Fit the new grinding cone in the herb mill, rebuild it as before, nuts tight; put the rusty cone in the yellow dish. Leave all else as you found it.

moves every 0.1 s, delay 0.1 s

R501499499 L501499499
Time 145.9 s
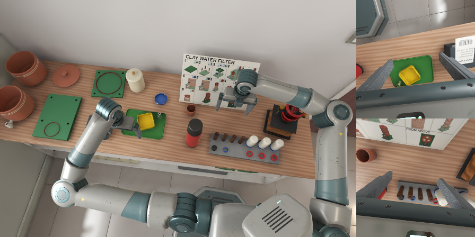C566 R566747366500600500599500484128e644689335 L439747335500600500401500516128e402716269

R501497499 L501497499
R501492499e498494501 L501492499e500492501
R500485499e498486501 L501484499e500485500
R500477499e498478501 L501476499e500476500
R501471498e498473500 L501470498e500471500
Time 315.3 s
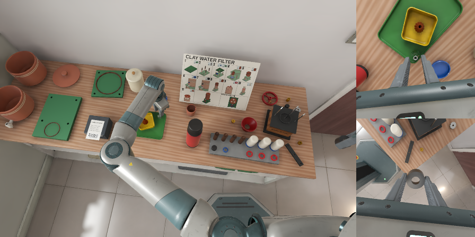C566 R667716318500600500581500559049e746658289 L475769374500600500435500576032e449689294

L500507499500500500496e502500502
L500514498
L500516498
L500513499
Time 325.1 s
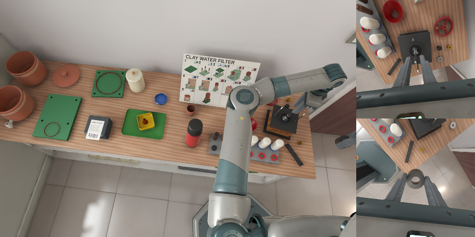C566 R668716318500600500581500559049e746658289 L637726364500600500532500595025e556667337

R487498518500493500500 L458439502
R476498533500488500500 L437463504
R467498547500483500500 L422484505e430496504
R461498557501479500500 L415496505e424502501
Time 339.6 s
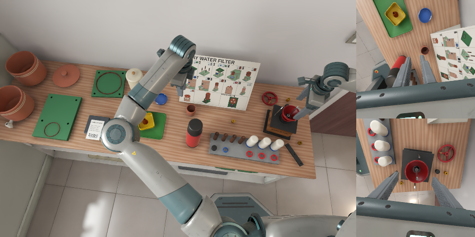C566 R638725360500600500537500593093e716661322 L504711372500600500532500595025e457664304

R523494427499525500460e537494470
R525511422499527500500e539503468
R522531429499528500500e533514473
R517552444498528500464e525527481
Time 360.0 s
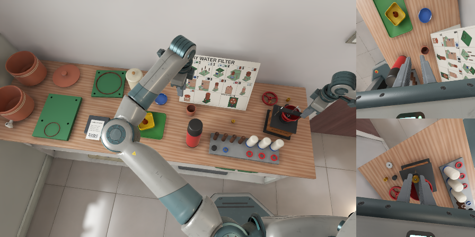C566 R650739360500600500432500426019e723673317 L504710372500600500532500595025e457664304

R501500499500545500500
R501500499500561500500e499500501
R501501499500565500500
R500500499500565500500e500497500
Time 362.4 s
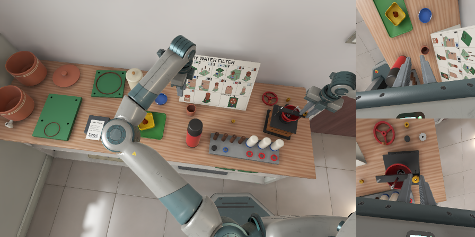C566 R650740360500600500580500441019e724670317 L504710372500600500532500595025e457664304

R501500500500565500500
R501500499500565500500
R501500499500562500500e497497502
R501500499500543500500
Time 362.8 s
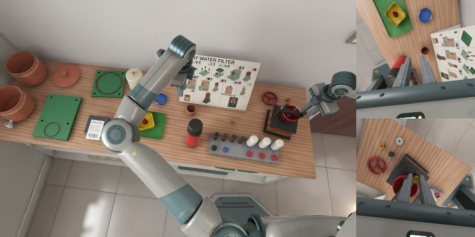C566 R650740360500600500503500400019e723669317 L504710372500600500532500595025e457664304

R500500499500522500500
hold
hold
hold
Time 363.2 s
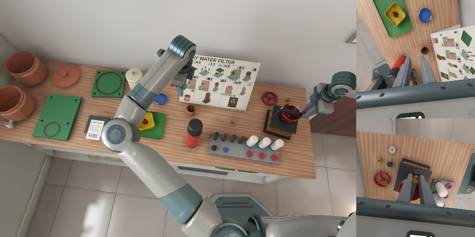C566 R650740360500600500483500401019e723669317 L504710372500600500532500595025e457664304

R501500499500499500511
hold
hold
hold
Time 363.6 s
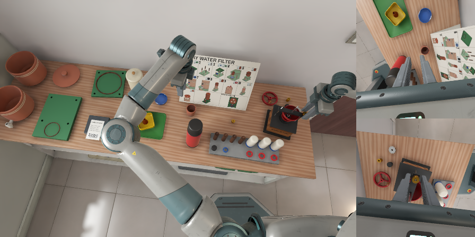C566 R650740360500600500484500401030e723669317 L504711372500600500532500595025e457664304

R500499499500496500500
R500499499500477500500
R500499499500455500500
R500499499500439500500
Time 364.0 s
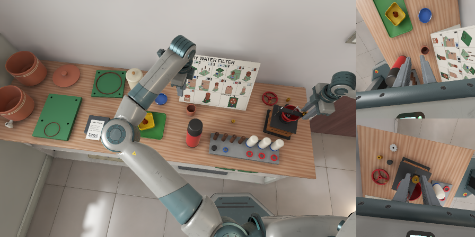C566 R650740360500600500509500400030e723669317 L504710372500600500532500595025e457664304

R500499499500434500500e499501501
R500499499500433500500
R500499499500433500500
R500499499500433500500
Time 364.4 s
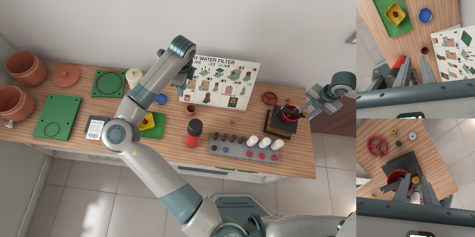C566 R650740360500600500572500431030e723670317 L504711372500600500532500595025e457664304

R501499499500433500500e499502501
R501499499500433500500
R501499499500432500500
R500499499500432500500
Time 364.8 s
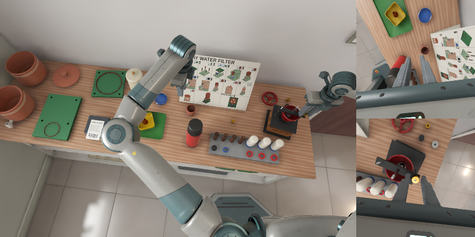C566 R650740360500600500600500507030e724670317 L504710372500600500532500595025e457664304

R500499499500433500500e499501501
R500499499500433500500
R500499499500433500500
R500499499500432500500
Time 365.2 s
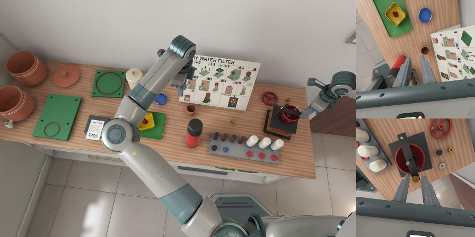C566 R650740360500600500562500579030e724671317 L504711372500600500532500595025e457664304

R501500499500432500500e499501501
R501500499500433500500
R500499499501433500500
R500499499501433500500
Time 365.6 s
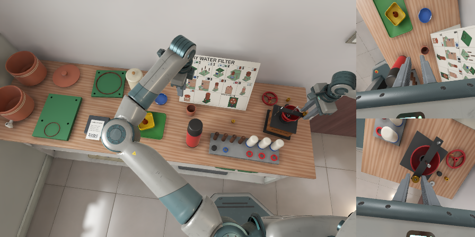C566 R650740360500600500473500596030e724672317 L504710372500600500532500595025e457664304

R500499499500433500500e499501501
R501499499500433500500
R500499499500436500500
R500499499500456500500
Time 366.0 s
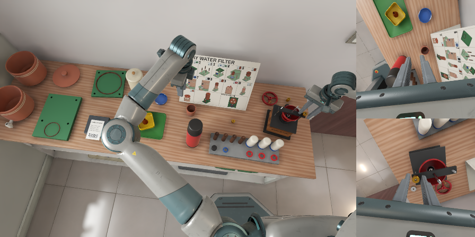C566 R650740359500600500416500554030e723672317 L504711372500600500532500595025e457664304

R500499499500478500500
hold
hold
hold
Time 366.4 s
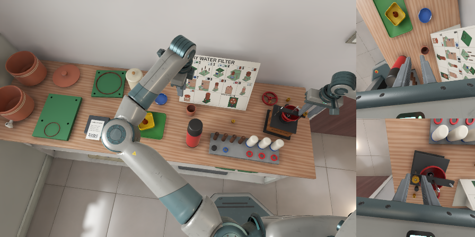C566 R650740359500600500404500527030e723673317 L504710372500600500532500595025e457664304

R501499499500500500470
hold
hold
hold
R501499499500504500500
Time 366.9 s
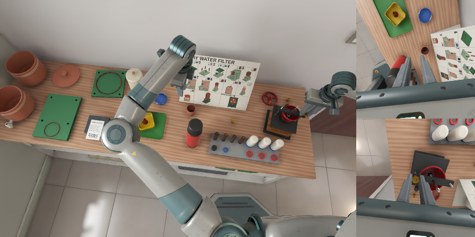C566 R650740359500600500404500527019e724673317 L504711372500600500532500595025e457664304

R501499499500523500500
R501499499500545500500e499499501
R501499499500561500500
R501499499500566500500e500496500
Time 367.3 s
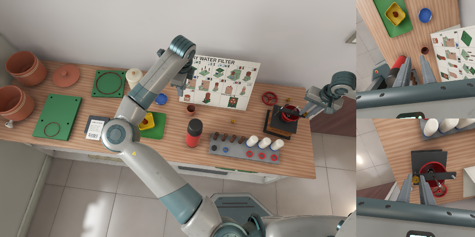C566 R650740359500600500418500558019e724673317 L504710372500600500532500595025e457664304

R501499499500567500500
R501499499500568500500
R501499499500568500500
R501499499500567500500e497498502
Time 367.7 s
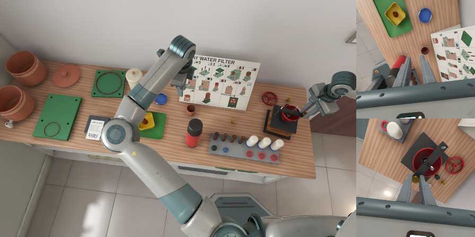C566 R650740360500600500499500600019e724672317 L504711372500600500532500595025e457664304

R501499499500567500500
R501499499500567500500
R501499499500568500500
R501499499500568499500e499497501
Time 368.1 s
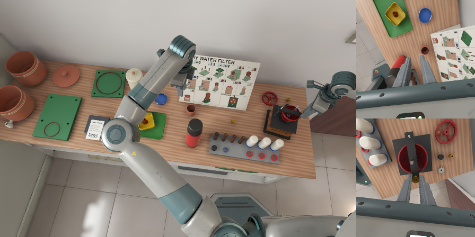C566 R650740360500600500573500568019e724672317 L504711372500600500532500595025e457664304

R501499499500567499500
R501499499500567500500
R501499499500567500500e497497502
R501499499500568500500
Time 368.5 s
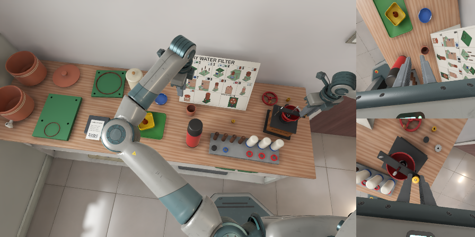C566 R650740360500600500600500492019e724671317 L504711372500600500532500595025e457664304

R501499499500567500500
R501499499500567500500
R501499499500567500500e497497502
R501499499500568500500
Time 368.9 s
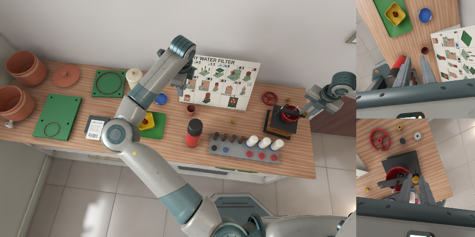C566 R650740360500600500569500427019e724670317 L504711372500600500532500595025e457664304

R501499499500568500500
R501499499500564500500
R500499499500544500500
R500499499500522500500
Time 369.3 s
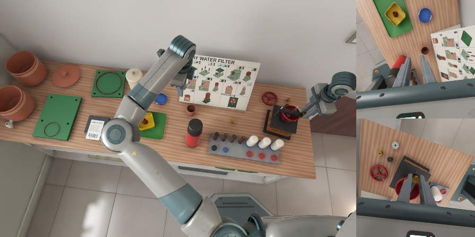C566 R650740360500600500495500400019e724670317 L504711372500600500532500595025e457664304

hold
hold
hold
R501499499500500500511
hold
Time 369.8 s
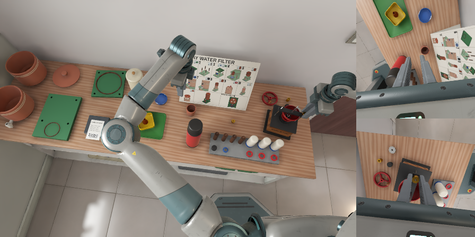C566 R650740360500600500484500401019e724670317 L504710372500600500532500595025e457664304

hold
hold
R500500499500496500500
R500500499500477500500e497497502
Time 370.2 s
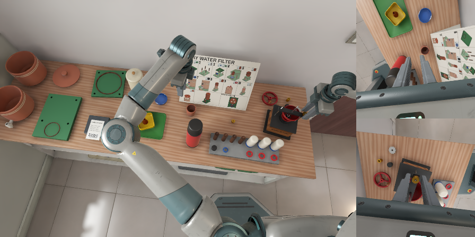C566 R650740360500600500484500401030e724670317 L504710372500600500532500595025e457664304

R500499499500455500500
R500499499500439500500
R500499499500434500500
R500499499500433500500
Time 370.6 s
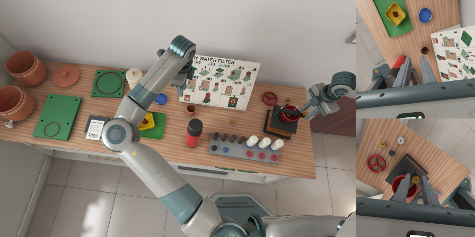C566 R650740360500600500547500412030e724670317 L504711372500600500532500595025e457664304

R500499499500433500500e498503502
R501499499500432500500
R501499499500432500500
R500500499500433500500e499501501
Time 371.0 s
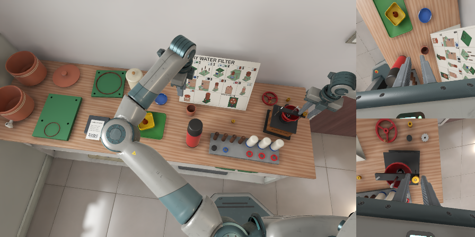C566 R650740360500600500594500466030e724671317 L504710372500600500532500595025e457663304

R500499499500433500500
R500499499500433500500
R500499499500432500500
R500499499500433500500e499502501
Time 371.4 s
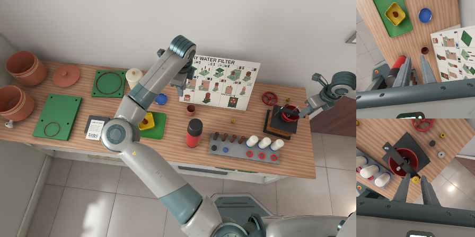C566 R650740360500600500583500556030e724672317 L504711372500600500532500595025e457663304

R501500499500433500500
R501499499500433500500
R500499499500432500500e498502502
R500499499501432500500
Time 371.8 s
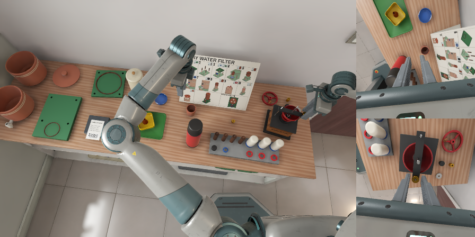C566 R650740360500600499525501597030e724672317 L504710372500600500532500595025e457664304

R500499499501433500500
R500500499500433500500e499500501
R500499500500433500500
R500499500500433500500
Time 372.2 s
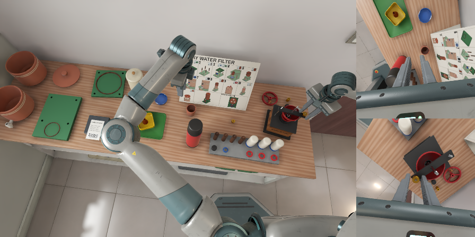C566 R650740360500600500436500577030e723672317 L504711372500600500532500595025e457664304

R501499499500436500500
R501499499500456500500
R500499499500478500500
hold
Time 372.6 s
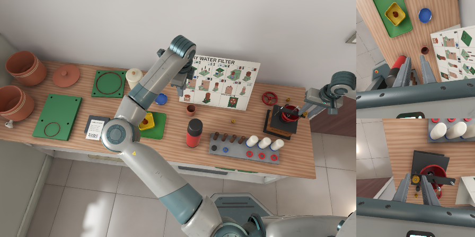C566 R650740360500600500404500528030e723673318 L504710372500600500532500595025e457664304

hold
hold
R501499499500500500470
hold
hold
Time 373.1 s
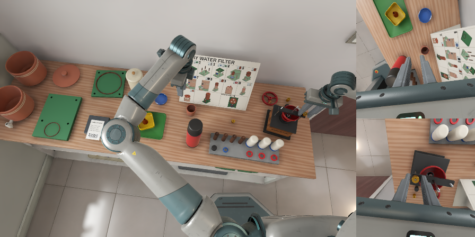C566 R650740360500600500404501527020e723673318 L504710372500600500532500595025e457664304

hold
R500499499501504501500
R500499499501523500500e500497500
R500499499501545500500
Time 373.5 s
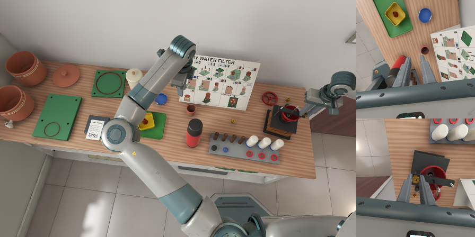C566 R650740360500600500405500531019e723673318 L504711372500600500532500595025e457664304

R500499499500561500500
R500499499500566500500
R500499499500567500500e499500501
R500499499501567500500
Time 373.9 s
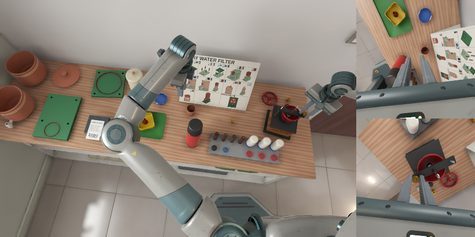C566 R650740360500600500458500591019e723673317 L504710372500600500532500595025e457664304

R500499499501567500500e500497500
R500499499500567500500
R500499499500568500500
R500499499500568500500e499499501
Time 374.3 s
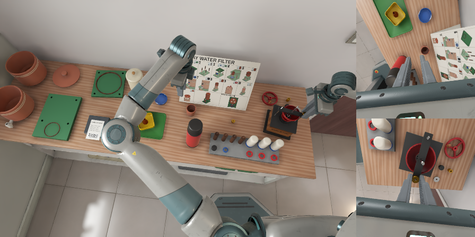C566 R650740360500600500529500596019e724672317 L504711372500600500532500595025e457664304

R500499499500567500500
R500499499500567500500
R500499500500567500500e497498502
R501499500500568500500
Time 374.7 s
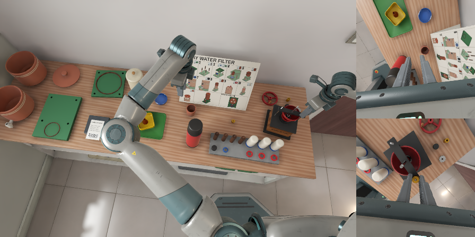C566 R650740359500600500591500542019e724672317 L504710372500600500532500595025e457663304

R501499500500568499500
R501499500500568499500e497496502
R501499500500567499500
R501499500500567500500
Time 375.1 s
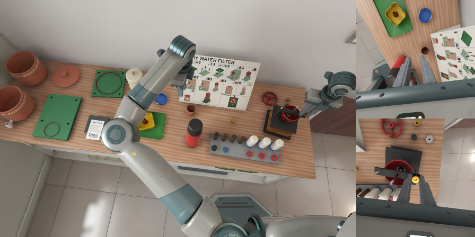C566 R650740359500600500587500452019e724670317 L504710372500600500532500595025e457664304

R501499500500567500500
R501499500500568499500e499498501
R501499499500568499500
R501499499500564499500
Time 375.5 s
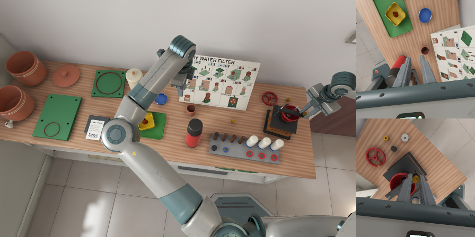C566 R649740360500600500523500403019e724670317 L504710372500600500532500595025e457664304

R501499499500544499500
R501499499500522500500
hold
hold
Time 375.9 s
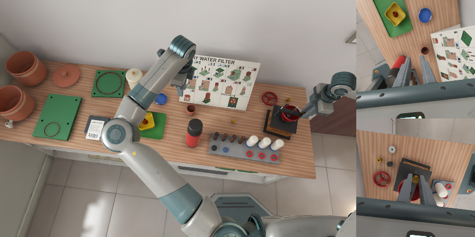C566 R649740360500600500484500401019e724670317 L504711372500600500532500595025e457664304

hold
R501499499500500500511
hold
hold
hold
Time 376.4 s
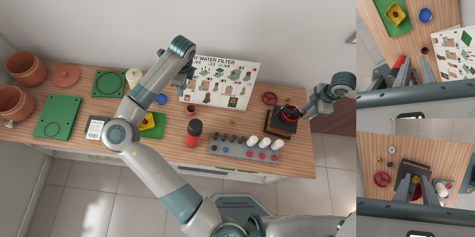C566 R650740360500600500483500401030e724670317 L504710372500600500532500595025e457664304

R500499499500496500500
R500499499500477500500e499499501
R500499499500455500500
R500499499500440500500
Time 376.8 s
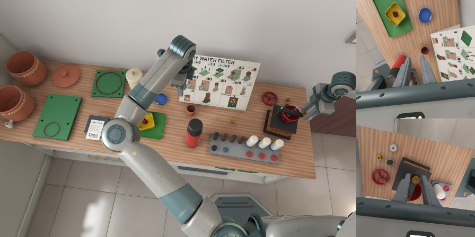C566 R650740360500600500499500400030e724670317 L504710372500600500532500595025e457664304

R500500499500434500500e498503502
R500500499500433500500
R500499499500433500500
R500499499500433500500e499502501
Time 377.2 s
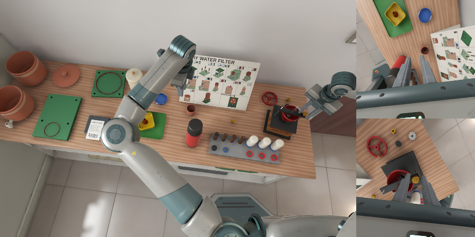C566 R650740360500600500571500430030e724670317 L504710372500600500532500595025e457663304

R501499499500433500500
R501499499500433500500
R501499499500434500500e499502501
R500499499500434500500
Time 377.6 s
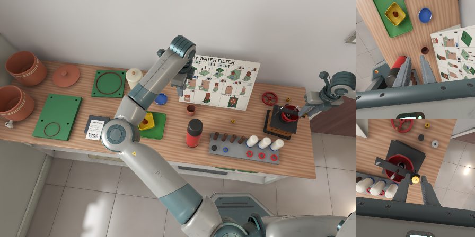C566 R650740359500600500599500516030e724671317 L504710372500600500532500595025e457664304

R500499499500433500500
R500499499500433500500e498503502
R500499499500433500500
R501499499500433500500
